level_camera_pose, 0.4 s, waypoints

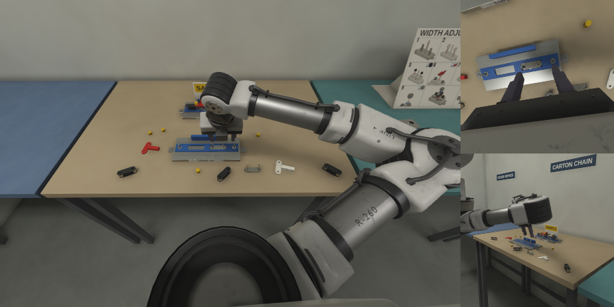R -25 423 403, -2 94 35, 100 1 3, 56. Camera 510, 0 78 62, 100 0 0
R494606351498594535600501503056

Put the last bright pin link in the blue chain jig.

R515607336498596530600500505056
